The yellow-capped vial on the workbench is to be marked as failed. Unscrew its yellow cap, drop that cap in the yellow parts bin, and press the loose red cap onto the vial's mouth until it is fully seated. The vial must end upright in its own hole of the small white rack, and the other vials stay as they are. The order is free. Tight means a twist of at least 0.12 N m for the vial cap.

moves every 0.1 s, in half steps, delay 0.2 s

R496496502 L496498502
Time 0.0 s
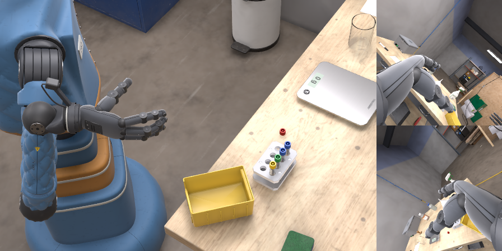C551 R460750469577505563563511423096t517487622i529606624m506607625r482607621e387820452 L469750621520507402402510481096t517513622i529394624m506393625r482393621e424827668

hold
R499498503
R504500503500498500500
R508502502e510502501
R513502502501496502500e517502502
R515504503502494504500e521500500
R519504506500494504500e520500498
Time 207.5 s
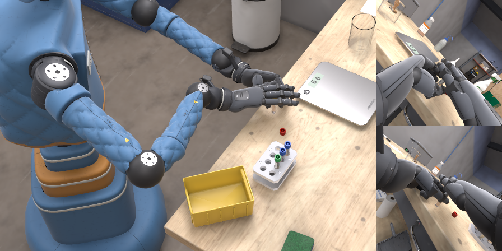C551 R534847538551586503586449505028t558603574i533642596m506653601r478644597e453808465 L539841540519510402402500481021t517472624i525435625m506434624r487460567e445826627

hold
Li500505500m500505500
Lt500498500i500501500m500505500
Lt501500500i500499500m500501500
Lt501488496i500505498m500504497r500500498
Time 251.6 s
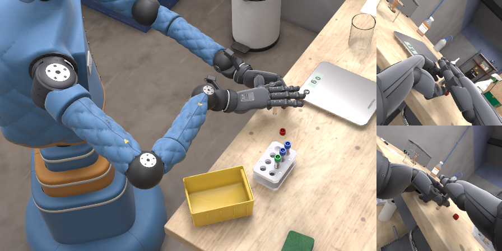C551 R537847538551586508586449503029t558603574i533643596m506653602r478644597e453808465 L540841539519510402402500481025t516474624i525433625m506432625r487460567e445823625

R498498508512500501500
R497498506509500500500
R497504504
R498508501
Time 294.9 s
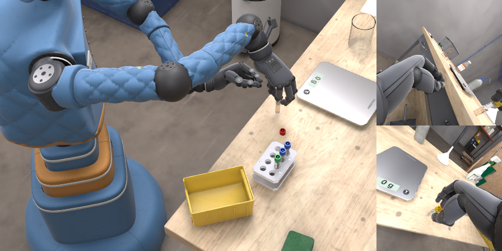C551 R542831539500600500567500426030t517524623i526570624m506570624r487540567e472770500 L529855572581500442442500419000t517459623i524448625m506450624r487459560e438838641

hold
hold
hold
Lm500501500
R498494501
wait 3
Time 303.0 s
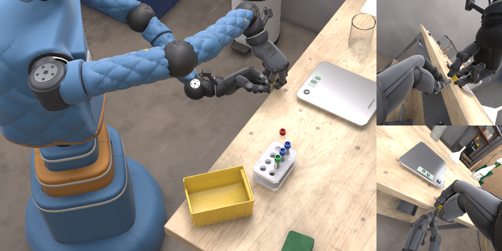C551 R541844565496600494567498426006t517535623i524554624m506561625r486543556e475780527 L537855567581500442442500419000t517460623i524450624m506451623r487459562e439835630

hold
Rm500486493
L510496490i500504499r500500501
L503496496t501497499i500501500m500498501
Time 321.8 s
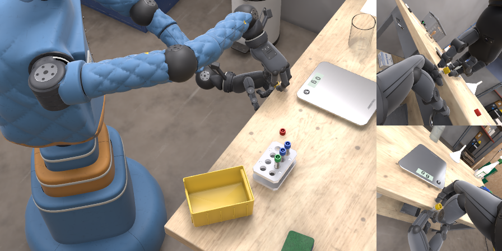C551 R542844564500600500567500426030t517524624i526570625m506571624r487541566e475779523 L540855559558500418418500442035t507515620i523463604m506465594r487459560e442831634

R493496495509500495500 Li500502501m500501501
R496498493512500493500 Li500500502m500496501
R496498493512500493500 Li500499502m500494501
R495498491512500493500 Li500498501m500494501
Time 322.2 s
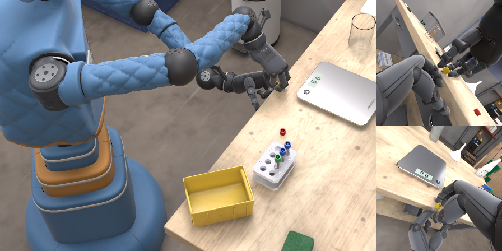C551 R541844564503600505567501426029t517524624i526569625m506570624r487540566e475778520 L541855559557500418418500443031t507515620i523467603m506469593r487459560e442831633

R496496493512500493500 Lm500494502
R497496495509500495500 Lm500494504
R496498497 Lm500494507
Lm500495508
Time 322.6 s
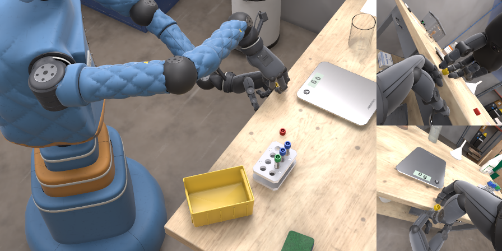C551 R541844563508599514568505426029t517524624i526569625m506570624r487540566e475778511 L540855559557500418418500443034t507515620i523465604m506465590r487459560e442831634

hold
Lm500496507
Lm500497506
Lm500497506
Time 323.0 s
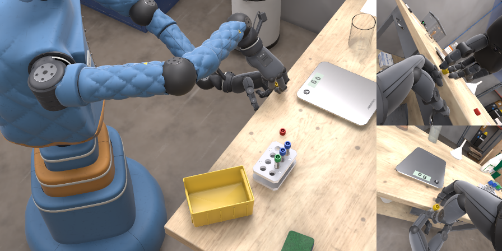C551 R541844562508599514568505426029t517524624i526569625m506570624r487540566e475778511 L540855559558500418418500442034t507515620i523465605m506465593r487459560e442831634

R501500497 Lm500497506
R502500495
Lm500495505
Lm500495503
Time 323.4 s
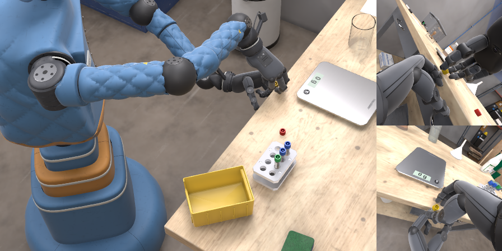C551 R541844562508599514568505426029t517524624i526569625m506570624r487540566e475778511 L540855559558500419419500442033t507515620i523465604m506466595r487459560e442831634

Lm500496500
Lm500496499
R503500501496502500500
R506502506492502502500 Lm500498503
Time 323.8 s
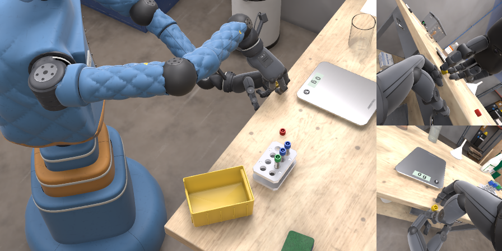C551 R541844562508599514568505426029t517524624i526569625m506570624r487540566e475778511 L540855559558500419419500442034t507515620i523465604m506465592r487459560e442831634

R505504509491500505500 Li500499501m500499505
R503504505491500505500
R503506501493500504500 Li500499502m500499505
R502506499495500503500 Lm500498506
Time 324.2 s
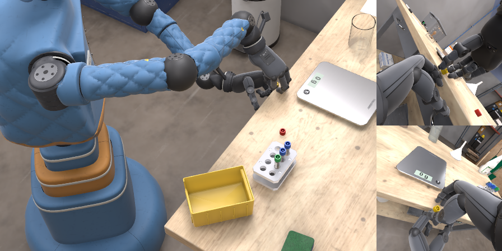C551 R542845563506599509567503426029t517524624i526569625m506570624r487540566e475779515 L540855560558500419419500442034t507515620i523465604m506466592r487459560e442831634

Lm500498506
Li500499500m500497504
Li500500499m500496502
L499494494i500500498m500496500
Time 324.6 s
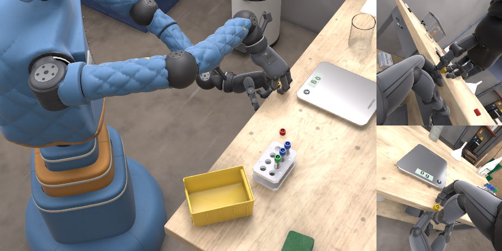C551 R543846563504600505567501426029t517524624i526569625m506569624r487540566e476780519 L540855559558500418418500442034t507515620i523465606m506466596r487459560e442831633

Li500500499m500495500
Rm500501501 Lm500496500
Li500500501m500497502
Lm500499504
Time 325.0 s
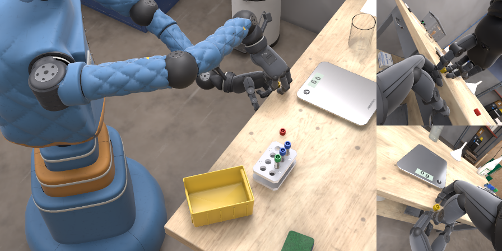C551 R543846563504600505567501426029t517524624i526569625m506569624r487540566e476780519 L540855559558500418418500442035t507515620i523465604m506464592r487459560e442831633

Lm500500504
Lm500501503
Lm500501503
Lm500501503
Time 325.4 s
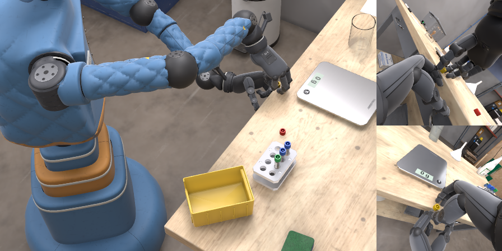C551 R543846563504600505567501426029t517524624i526569625m506569625r487540566e476780519 L540855559558500418418500442034t507515620i523465605m506466593r487459560e442831633

Lm500499503
Lm500498502
Lm500496501
Lm500494501
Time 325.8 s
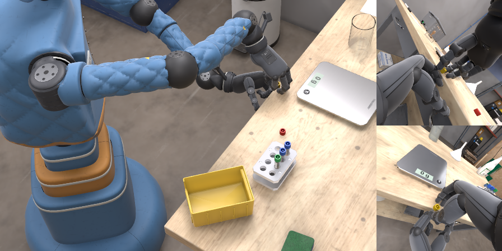C551 R543846563504600505567501426029t517524624i526569625m506569625r487540566e476780519 L540855559557500418418500443033t507515620i523465605m506467595r487459560e442831633

Lm500494501
Lm500494502
Lm500496504
Rm500502500 Lm500498506
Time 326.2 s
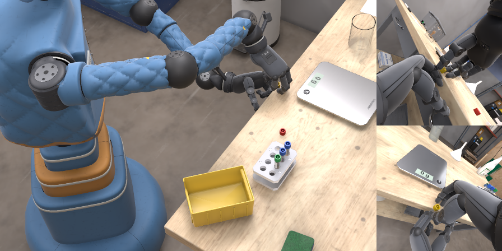C551 R543846563504600505567501426029t517524624i526569625m506569625r487540566e476780519 L540855559557500418418500443035t507515620i523465605m506464592r487459560e442831633

Lm500500504
Lm500501503
Rm500501501 Lm500502502
Lm500502502
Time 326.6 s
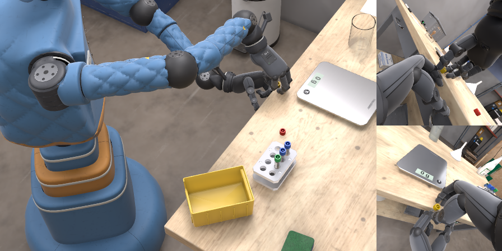C551 R543846563504600505567501426029t517524624i526569625m506570624r487540566e476780519 L540855559558500418418500442034t507515620i523465605m506465594r487459560e442831633

hold
Lm500499501
Lm500496499
Lm500494501
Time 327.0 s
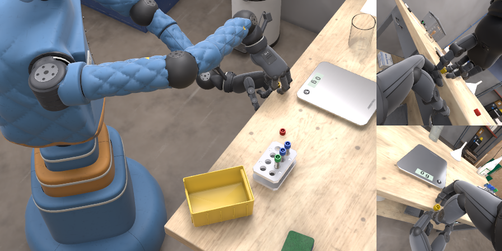C551 R543846563504600505567501426029t517524624i526569625m506569624r487540566e476780519 L541855559557500418418500443033t507515620i523465605m506468595r487459560e442831633

Lm500494501
Lm500494503
Lm500495505
Lm500497507
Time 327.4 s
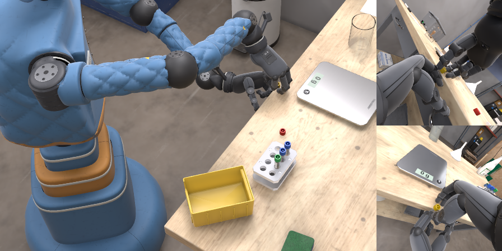C551 R543846563504600505567501426029t517524624i526569625m506570625r487540566e476780519 L540855559557500418418500443034t507515620i523465605m506464592r487459560e442831633

Lm500499505
Lm500501504
Lm500502503
Lm500502501
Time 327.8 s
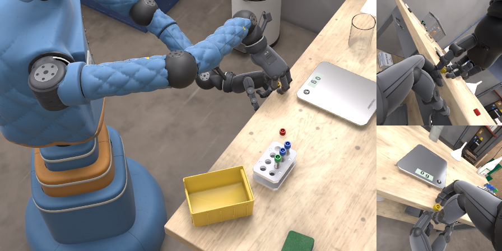C551 R543846563504600505567501426029t517524624i526569625m506570625r487540566e476780519 L540855559558500418418500442035t507515620i523465605m506464595r487459560e442831633

Rm500502501 Lm500500499
Lm500498498
Lm500496499
Lm500495500
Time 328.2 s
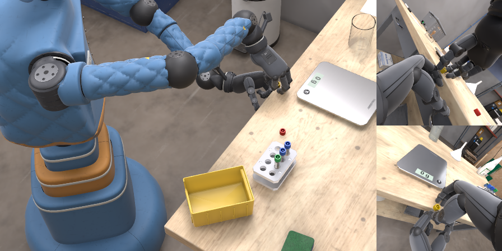C551 R543846563504600505567501426029t517524624i526569625m506569624r487540566e476780519 L541855559557500418418500443033t507515620i523465605m506467594r487459560e442831633

Lm500494502
Lm500495505
Lm500496507
Lm500498506
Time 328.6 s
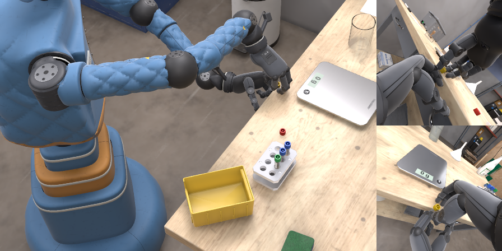C551 R543846563504600505567501426029t517524624i526569625m506570625r487540566e476780519 L540855559557500418418500443035t507515620i523465605m506464591r487459560e442831633

Rt500503500i500498500m500499501 Lm500499505
R502500499t500506500i500495500m500495500 Lm500501503
R504500500m500495500 Lm500502502
R504500503t500505500i500495500m500494500 Lm500502501
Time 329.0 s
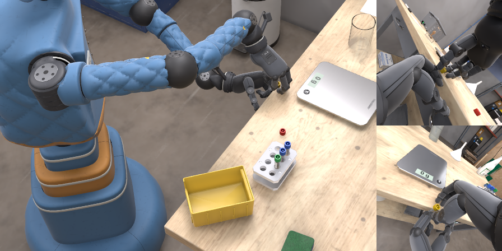C551 R543846563504600505567501426024t517527624i525567625m506568625r487540566e476780519 L540855559558500418418500442034t507515620i523465605m506465595r487459560e442831633

Rt500505500i500495500m500495500 Lm500500499
Rt500505500i500495500m500495500 Lm500498499
Rt500500499i500495500m500495500 Lm500495500
R497498499t500499499i500495500m500495500 Lm500494501
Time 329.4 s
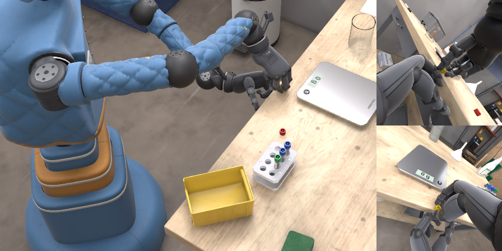C551 R544846563504600505567501426014t517531624i525562625m506562624r487540566e476780520 L541855559557500418418500443033t507515620i523465604m506468594r487459560e442831633

Rt500503500i500499500m500500499 Li500499501m500494502
Rt501511498i500497499m500499499r500500499 Lm500494505
Rt502517495i500494497m500496497r500500497 Lm500495508
Rt502520493i499491496m500492497 Li500500499m500497507
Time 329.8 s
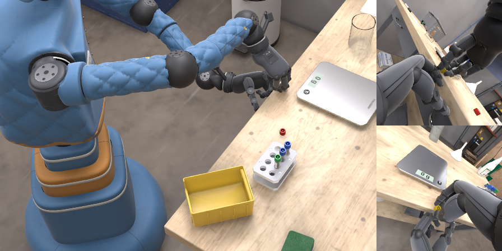C551 R544846564504600506567501426011t516532624i525559625m506559624r487540566e476780520 L540855559558500418418500442035t507515620i523464605m506464591r487459560e442831633

Rr500500497 Lm500498505
Ri499490497m500492497r500500497 Lm500500504
Rr500500497 Lm500501503
Rr500500497 Lm500501502
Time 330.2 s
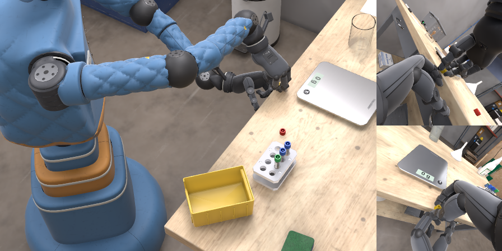C551 R543846564504600506567501426008t516535623i525559624m506558624r487540562e476780520 L540855559558500418418500442035t507515620i523464604m506465595r487459560e442831633

Lm500501500
Rr500501498 Lm500499499
L494494497i500500501m500497498
L488496499i500501501m500495500
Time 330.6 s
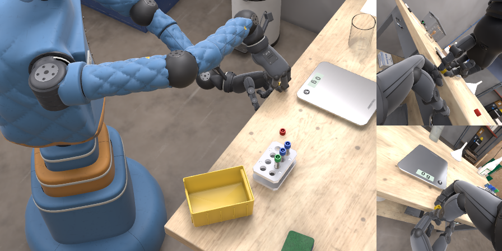C551 R544846564504600506567501426008t516534623i525559625m506558624r487540559e476780520 L541855559558500418418500442033t507515620i523464604m506467594r487459560e442831633

R497498499r500501498 L485498506m500495500
R496496500 L482502512m500497502
R490496503 L479502516i500500499m500501501
R489494506 L477502517m500503501
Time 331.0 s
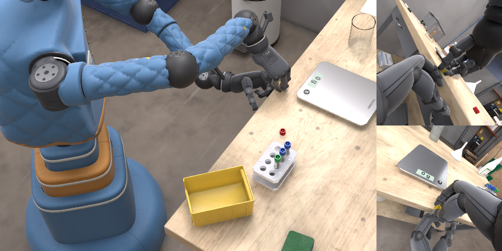C551 R543846564504600506567502426008t516534623i525558625m506558624r487542557e476780519 L538856560557500418418500443035t507515620i523465605m506462593r487459560e442832637

R489494506 L475500516
R491494505 L476500515m500502499
R489492506t503517494i499493497m500495497r500501500 L476498515
R488492507t503516495m500494497 L478496514
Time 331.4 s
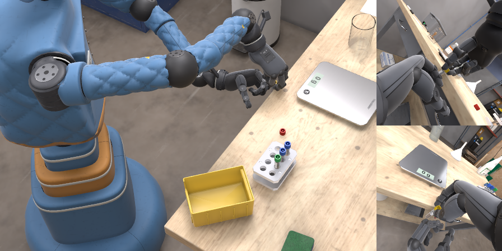C551 R541846565504600506567501426008t516534623i524558625m506557624r487542557e476780519 L534856563557500418418500443034t507515620i523465604m506465594r487459560e441834644

R491492505t502515495 L482496512
R493492504 L485498510
hold
hold
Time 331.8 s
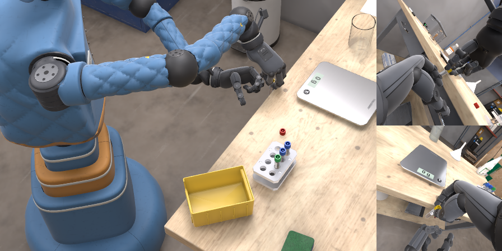C551 R540845566504600506567501426008t516534623i525558624m506558624r486543556e475779519 L530856566557500418418500443034t507515620i523465604m506465593r487459560e439836649

hold
hold
hold
R495496503
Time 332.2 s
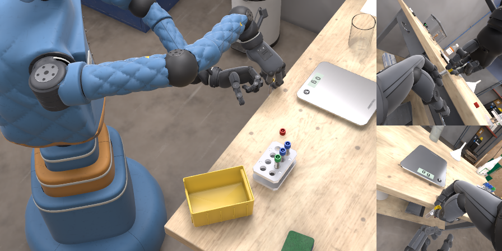C551 R540845566504600506567501426008t516534623i525558624m506558624r486543556e475779519 L530857566557500418418500443034t507515620i523465604m506465593r487459560e439836649

hold
L496496502
hold
hold
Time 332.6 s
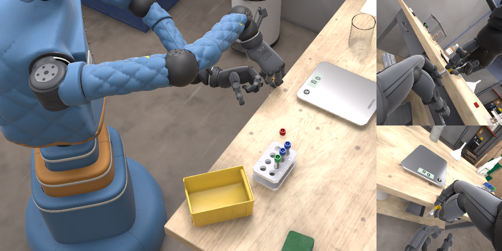C551 R540844566504600506567501426008t516534623i525558624m506558624r486543556e475779519 L530856566557500418418500443034t507515620i523465604m506465593r487459560e439836649

R497478499498500501500e498488508
R497458499e498474513
R496442502496500502500e495472512
R496440502495498503500
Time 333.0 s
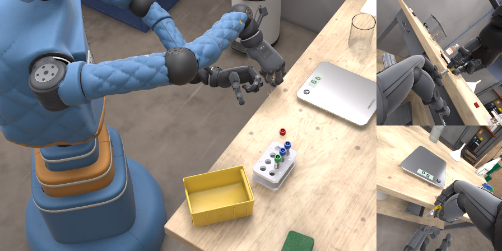C551 R540842566504600505567501426008t516534623i525558624m506558624r486543556e475778520 L530856566557500418418500443034t507515620i523465604m506465593r487459560e439836649

R498438501495498503500
R496440502495500503500
R496448502495500503500
R497462499
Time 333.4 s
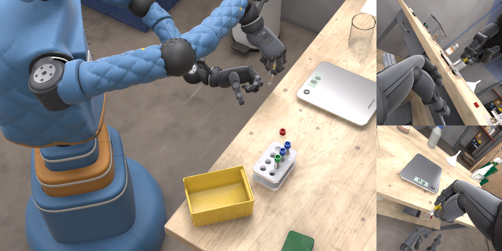C551 R539828567501600501567500426008t516534623i525558624m506558624r486543556e474770522 L530857566557500418418500443034t507515620i523465604m506465593r487459560e439836649

R497480499
hold
hold
Li500499501
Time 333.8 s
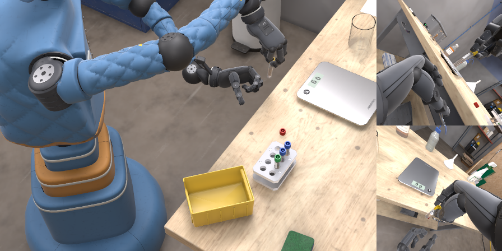C551 R539823566501600500567500426008t516534623i525558624m506558624r486543556e473768522 L530857566557500418418500443034t507515620i523465604m506465593r487459560e439836649

Lt518490505i501491508m500496506r500500501
Lt551464502i504450519m500476525r501504514
Lt566435486i508413505m500425532r500484547
Lt547416464i508415485m500403510r495435555
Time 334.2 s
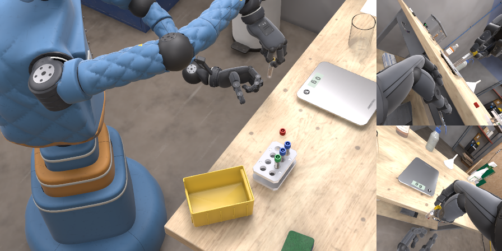C551 R539823566501600500567500426008t516534623i525558624m506558624r486543556e473768523 L530857566557500418418500443033t520510623i523458611m506463598r487459561e439836649

Lt502417454i506448478m500418484r491395517
Lt483446468i502481486
Lt482476487i501493493m500486489r497470486
Lt489493497i500503501m500496496r500496496
